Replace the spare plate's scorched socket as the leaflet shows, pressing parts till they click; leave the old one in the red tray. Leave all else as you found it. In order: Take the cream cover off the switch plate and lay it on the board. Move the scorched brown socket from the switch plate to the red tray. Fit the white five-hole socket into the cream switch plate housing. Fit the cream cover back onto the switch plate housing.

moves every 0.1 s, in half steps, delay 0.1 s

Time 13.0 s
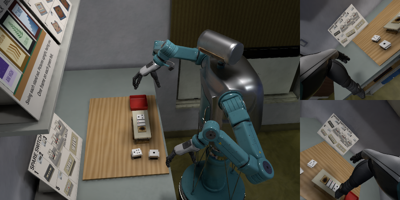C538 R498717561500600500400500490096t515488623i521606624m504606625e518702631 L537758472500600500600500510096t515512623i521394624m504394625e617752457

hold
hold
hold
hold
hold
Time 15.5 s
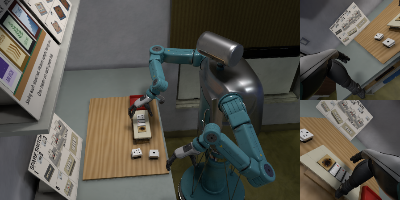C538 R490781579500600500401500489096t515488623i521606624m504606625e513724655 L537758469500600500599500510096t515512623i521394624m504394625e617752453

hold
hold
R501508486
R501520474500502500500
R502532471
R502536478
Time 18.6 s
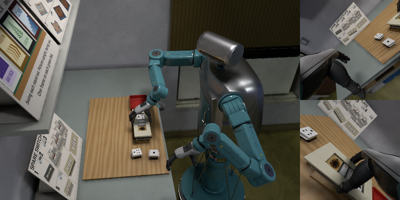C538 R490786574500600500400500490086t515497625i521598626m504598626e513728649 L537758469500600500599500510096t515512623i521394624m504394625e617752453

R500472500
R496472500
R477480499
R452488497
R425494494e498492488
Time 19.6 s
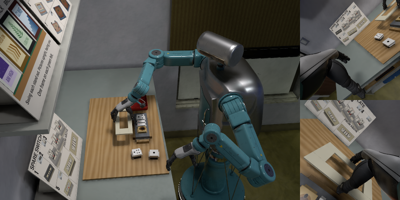C538 R463781572501600500400501491086t515497625i521598626m504598626e512725644 L537758469500600500599500510096t515512623i521394624m504394625e617752453

R471576498
R490576499
R500560500
R502538499500502500500
R502518499
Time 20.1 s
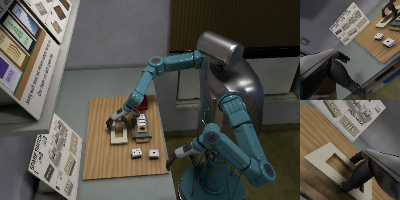C538 R458798571500600500400500491086t515497625i521598626m504598626e513735639 L537758469500600500599500510096t515512623i521394624m504394625e617752453

hold
hold
hold
R500504500t501525501i500484502m500492500
Rt500508501i500495501m500497500
Rt500499500i500501500m500501500
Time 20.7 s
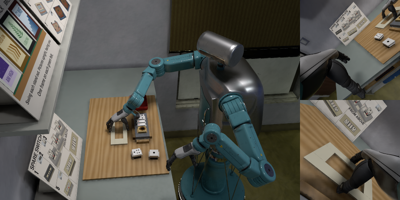C538 R458799571500600500400500491087t515496625i521598626m504598625e513736639 L537758469500600500599500510096t515512623i521394624m504394625e617752453

R500502500t500499500i500501500m500502500
R500500500t500499500i500502500m500503500
Rt500499500i500502500m500503500
R500498500t500498499i500503499m500505500
R500494500t500498500m500505501e497490499
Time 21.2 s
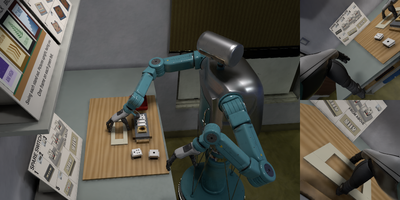C538 R458799571500600500400500491093t515493624i521601626m504600625e513736639 L537758469500600500599500510096t515512623i521394624m504394625e617752453

R500476500t500498500i500501500e496480505
R500454500t500498500i500503499m500501500e495472507
R502434499e496464509
R510428497i500502499
R537444488t500499500i500502500
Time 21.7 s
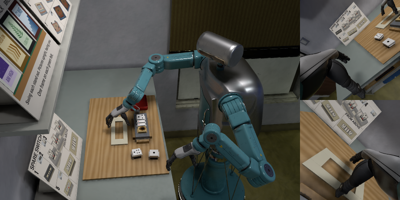C538 R458789571500600500400500491096t515490624i521603625m504604626e512731640 L537758469500600500599500511096t515512623i521394624m504394625e617752453

R566468479
R584488473
R590496472e501494493
R592500471e499494487
R588500473e500498479
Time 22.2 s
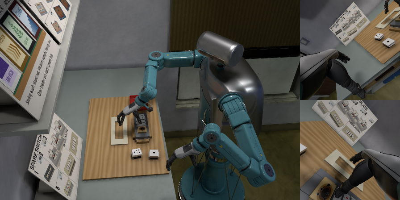C538 R475782566500600500400500491096t515489623i521603625m504604625e512727641 L537758469500600500599500510096t515512623i521394624m504394625e617752453

R571502478e501502481
R550500483e501500486
R527502491
R510502497
hold
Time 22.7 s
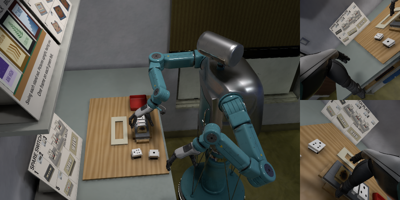C538 R492782561500600500400500491096t515489623i521602625m504604625e512726637 L537758469500600500599500510096t515512623i521394624m504394625e617752453

hold
R500514500t500503501i500499500m500498500
R500530500t500509501i500493500m500492500
R500532500t500513501i500490500m500488500
R500524500t500511500m500488500
R501514502t500509499i500492499m500488500
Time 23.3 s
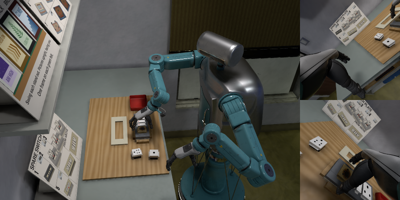C538 R492786561501600500400501491089t515495625i521597627m504600625e512729636 L537758469500600500599500510096t515512623i521394624m504394625e617752453

Rt500506500i500496500m500494500
Rt500508500i500494500
Rt500503500i500499500m500498500
Rt500505500i500495500m500494500
Rt500508500i500490500m500489500
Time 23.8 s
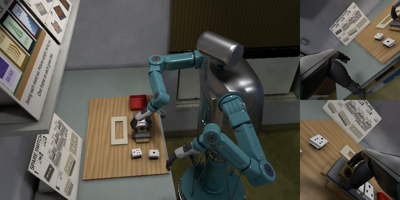C538 R492789561501600500400501491063t515509625i521586626m504587625e512730636 L537758469500600500599500510096t515512623i521394624m504394625e617752453

Rt500511500i500489500m500488500
Rt500510500i500488500m500488500
Rt500510500i500488500m500488500
Rt500501499i500498499m500498499
Rt501513497i500492498m500495497
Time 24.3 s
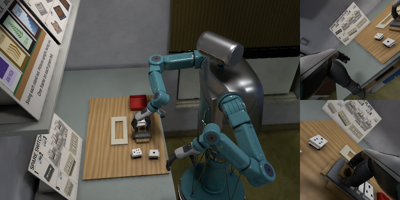C538 R491789561500600500400500491042t515518625i521575626m504576627e512730636 L537758469500600500599500510096t515512623i521394624m504394625e617752453

Rt502525493i500485496m500492496
Rt503530491i499480495m500488496
R502500499
Rt503529491i499479494m500485496
R502500499500500500500
hold
R500496500
R500490500
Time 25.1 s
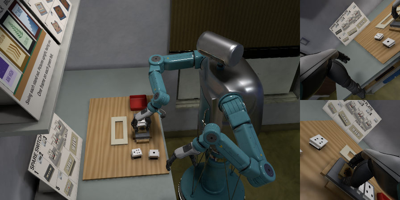C538 R492789561500600500400500491040t515520624i520574625m504577626e512730636 L537758469500600500599500510096t515512623i521394624m504394625e617752453

R500482500
R502472499
R500464500
R501456502e498472504
R500458516t502530491i500479495m501489497e498472517
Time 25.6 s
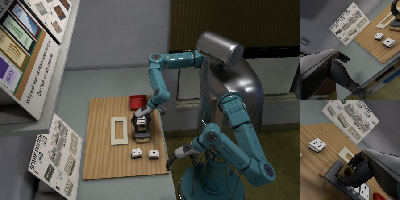C538 R492782561500600500400500491039t516520624i520574625m503574625e512728637 L537758469500600500599500510096t515512623i521394624m504394625e617752453

R496468534e499478535
R493480564e502486565
R492494587500498500500e507494590
R491500602e515498604
R491500606e523498606
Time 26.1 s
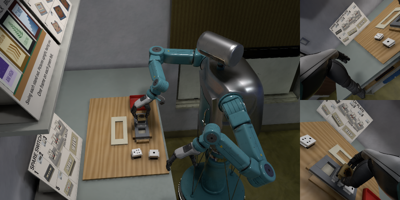C538 R490776576500600500400500490039t516520624i521574625m504574625e512723650 L537758469500600500599500510096t515512623i521394624m504394625e617752453

R490498604e532496606
R490500604e540498604
R492502603e547498600
R492502603500498500500e557498596
R490500604
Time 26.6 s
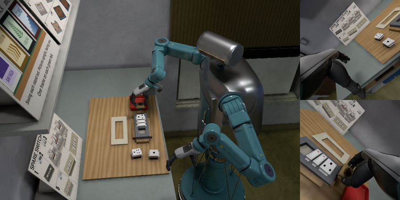C538 R488776604500600500401500490039t516520624i521574625m504574625e521722677 L537758469500600500599500510096t515512623i521394624m504394625e617752453

R491500606
R492504603501500497500
R491510597
R494524570
R497538536
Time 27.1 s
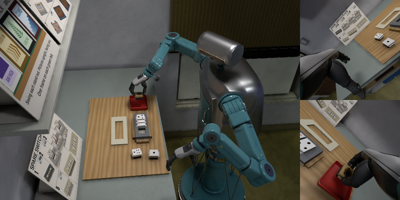C538 R485778631500600500401500489039t516520624i521574625m504574625e540723699 L537758469500600500599500510096t515512623i521394624m504394625e617752453

R498532513
R499514503
R500502500501500502500
hold
hold
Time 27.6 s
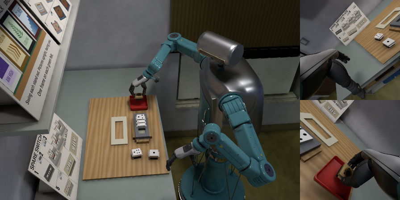C538 R485783634500600500401500489039t516520624i521574625m504574625e543726701 L537758469500600500599500510096t515512623i521394624m504394625e617752453

R500526500
R500550500e496512498
R500552500
R500538500
R500522500
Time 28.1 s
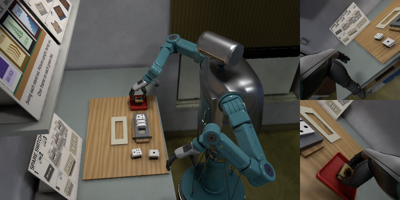C538 R485792633500600500401500489039t516520624i521574625m504574625e542728701 L537758469500600500599500510096t515512623i521394624m504394625e617752453

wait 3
Rt500516497i500490498m500494499
R500500500t500501500i500499500m500499500
Rt500499500i500501500m500501500
R500502500t500499500i500502500m500502500
Rt500499500i500502500m500503500
R500500500t500498500i500503500m500503500
Rt500492500i500508500m500510500
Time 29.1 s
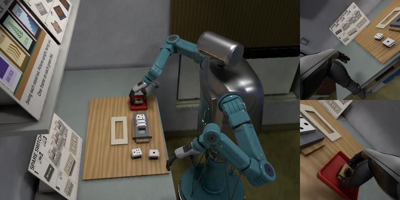C538 R485793633500600500401500489044t515517624i521576625m504576625e542729700 L537758469500600500599500510096t515512623i521394624m504394625e617752453

R500494500m500508500
R500470500t500495500i500505500m500505500
R501446493
R501448461500498500500
R499464425500496500500e445486455
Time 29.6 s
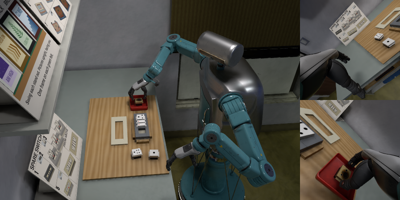C538 R485789633500600500401500489059t515510624i521583626m504584625e542727701 L537758469500600500599500510096t515512623i521394624m504394625e617752453

R498482400e427494431
R498494391500496500500e425498421
R499500388e429502411
R499500388500496500500e436504407
R500500387500496500500e444508401
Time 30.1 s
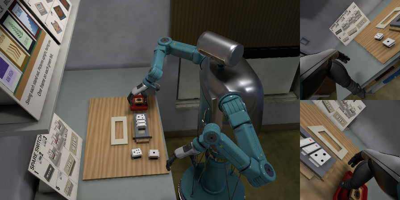C538 R485783611500600500401500486059t515510624i521583626m504584625e525725683 L537758469500600500599500511096t515512623i521394624m504394625e617752453

R500500387500496500500e453506400
R499500388500496500500e461504398
R499500388498496501500e470504398
R499500388498496501500e479504397
R500500390498496501500e487504395
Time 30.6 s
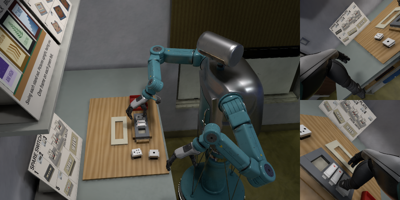C538 R485783581500600500402501483059t515510624i521583626m504584625e514727656 L537758469500600500599500511096t515512623i521394624m504394625e617752453

R501500389500496500500e495504395
R499500388500496500500e503506392
R499498388498496501500
R499498388498496501500e522524396
R499500388499496503500
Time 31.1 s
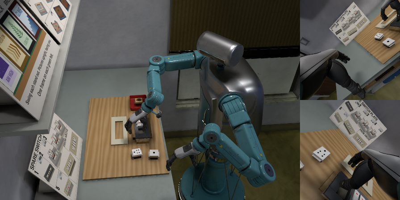C538 R485783548501600500402501479059t515510624i521583626m504584625e513728627 L537758469500600500599500511096t515512623i521394624m504394625e617752453

R500504394499496503500
R499510418
R498516444498498501500
R497512474
R498504492
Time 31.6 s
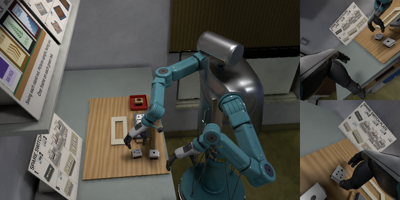C538 R485785524501600501403501477059t515510624i521583626m504584625e523732603 L537758469500600500599500510096t515512623i521394624m504394625e617752453

hold
hold
R501524502
R501546502
R500546500
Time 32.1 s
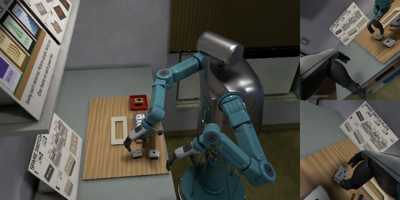C538 R485787523500600500403500476059t515510624i521583626m504584625e523733602 L537758469500600500599500510096t515512623i521394624m504394625e617752453

R500534500
R502518499
hold
R500500500
hold
Rt500504500i500497500m500497500
Rt500510500i500492500m500492500
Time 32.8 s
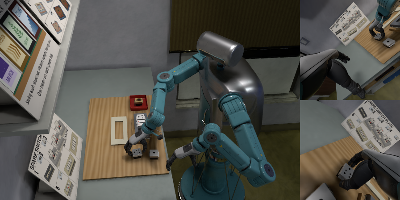C538 R485794523500600500403500476059t515510624i521583626m504584625e524738601 L537758469500600500599500510096t515512623i521394624m504394625e617752453

Rt500513500i500488500m500488500
Rt500512500i500488500m500488500
Rt500506500
Rt500510498i500495499m500498499
Rt502523494i499488496m500495497
Rt503532490i499483494m500492496
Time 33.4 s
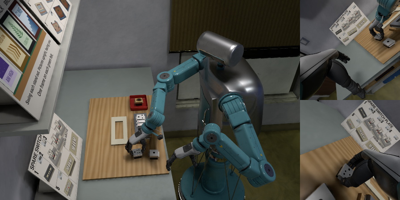C538 R485794523500600500403500476042t515517625i521573626m504574626e524737601 L537758469500600500599500510096t515512623i521394624m504394625e617752453

Ri499481495m500490496
Rt502531491i499478495m501486496
Rt502530491
hold
hold
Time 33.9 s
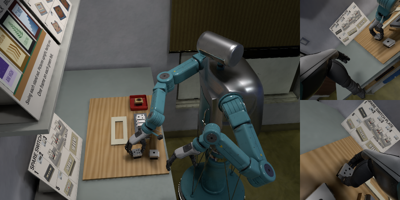C538 R485794523500600500403500476040t516520624i521574625m504576626e524738601 L537758469500600500599500510096t515512623i521394624m504394625e617752453

R500492500
R500482500
R500464500
R501448502
R502438515500502500500
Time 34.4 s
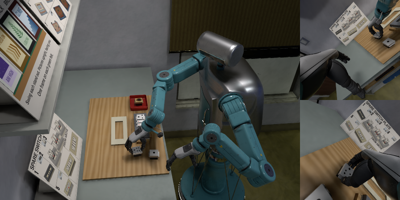C538 R485789523500600500403500476040t516520624i521574626m504576626e524736602 L537758469500600500599500510096t515512623i521394624m504394625e617752453

R505438534500504500500
R509458561500506500500
R514484586500510500500
R518500600500512500500e468502589
R519502602502512499500e475500590
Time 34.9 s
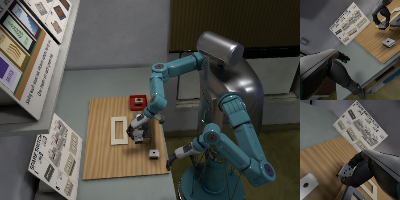C538 R488778538499600499402499482040t516520624i521574626m504576626e517731614 L537758469500600500599500510096t515512623i521394624m504394625e617752453

R518502600502512499500e483502588
R516506594501510497500e489506582
R513520568501508497500
R507532537
R503526514
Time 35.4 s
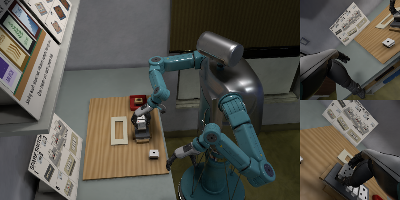C538 R491780559500600499401499490040t516520624i521574626m504576626e513733636 L537758470500600500599500510096t515512623i521394624m504394625e617752453

hold
R500502500502500499500
hold
hold
Rt501530491i500479494m500486496
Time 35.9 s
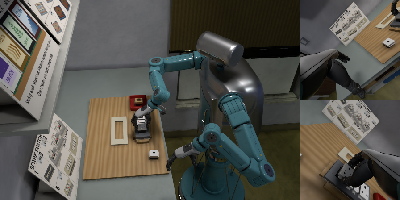C538 R492783561500600500400500491040t516520624i521574626m504576626e513734637 L537758469500600500599500510096t515512623i521394624m504394625e617752453

R497502499501500502500
R497506499500498504500
R499508498
R500510500
R500512500
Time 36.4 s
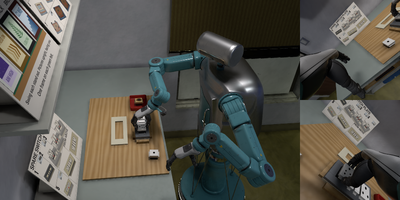C538 R491784561498600500401498490039t514520624i522574625m504574625e513735637 L537758469500600500599500510096t515512623i521394624m504394625e617752453

R501514502
R501518502
R501524502
R503528501t503532491m500490498
R501500502501500497500
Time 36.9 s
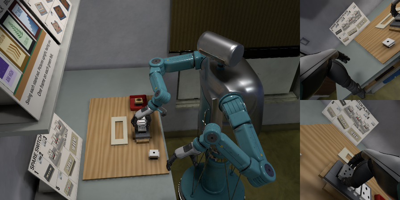C538 R491785561496600500401496490039t514519624i522572625m504573624e513736637 L538758470500600500599500510096t515512623i521394624m504394625e617752453

hold
hold
hold
hold
hold
R500496500
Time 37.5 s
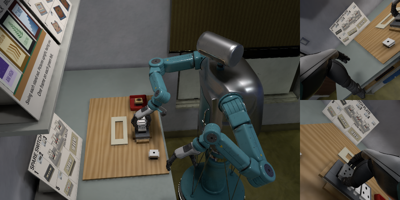C538 R491785561498600500401498490039t515519624i522573625m504574625e513736637 L537758469500600500599500510096t515512623i521394624m504394625e617752453

R500490500
hold
hold
hold
R500500500502500499500
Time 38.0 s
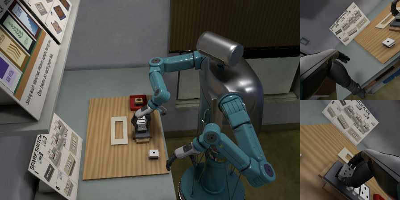C538 R491784561498600500401498490039t514519624i522573625m504574625e513735637 L537758469500600500599500510096t515512623i521394624m504394625e617752453

R499502498502504496500
R501504497502506496500m500489497
R502510499
R500512500
R498512501
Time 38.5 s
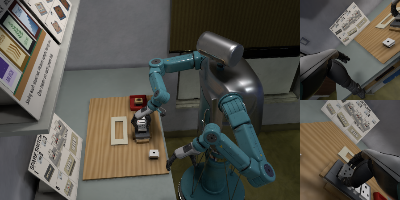C538 R491785561500600502400500492039t514519624i522573625m504574625e513735636 L537758469500600500599500510096t515512623i521394624m504394625e617752453

R500512500
R500512500
R500512500
R500510500
R500510500
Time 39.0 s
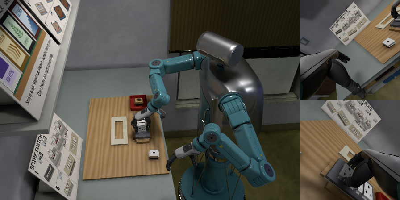C538 R491788561500600502400500492039t514519624i522573625m504574625e513737636 L537758469500600500599500510096t515512623i521394624m504394625e617752453

R500512500
R501512502
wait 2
R500508500t502517497i499490498m500494499
Rt500501500i500500501m500499500
R501506502t500499500i500501500m500501500
Rt500499500i500502500m500502500
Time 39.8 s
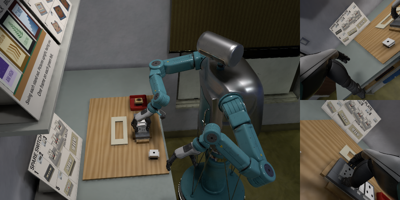C538 R491789561499600501400499492040t514518624i521573625m504573625e513738636 L537758469500600500599500510096t515512623i521394624m504394625e617752453

R501504502t500499499i500502499m500503500
Rt500498500i500503500m500504501
R500502500t501491500i500509500m500510501
R498498501t501487500i500513500m500518501
R492480502t501484500i500517500m500522501
R479464507t500484500i500518500m500519500e495472507
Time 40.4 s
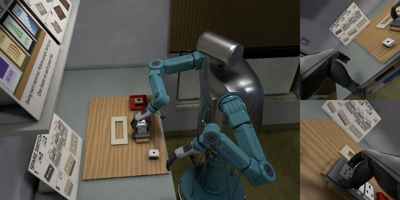C538 R491789561500600502400500492059t515510624i521583625m504584625e513738636 L537758469500600500599500510096t515512623i521394624m504394625e617752453

R450470517t500484499i500516499m500516499
R422486525500498500500m500508500
R408496529499498498500
R407498530
R410502528497498499500
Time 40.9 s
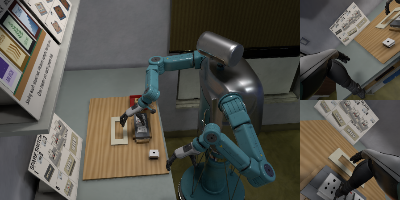C538 R476783566501600502400501492096t515489623i521604625m504605625e513734640 L537758469500600500599500510096t515512623i521394624m504394625e617752453

R415508528e499496507
R440522520
R469530511
R490524503
hold
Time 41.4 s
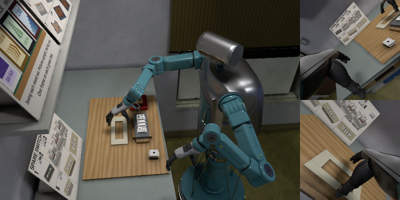C538 R459787571501600500400502491096t515489623i521604624m504605626e513735641 L537758469500600500599500510096t515512623i521394624m504394625e617752453

R500502500
hold
R500504500
R500518500
R502534499499502503500
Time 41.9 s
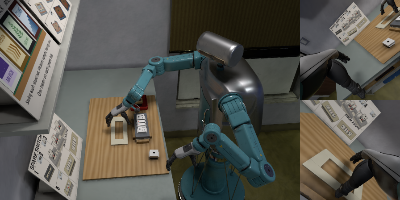C538 R458789571501600500400501491096t515489623i521604624m504605626e513735641 L537758469500600500599500510096t515512623i521394624m504394625e617752453

R503546501
R502548499499500503500
R500538500
R500524500
R500512500
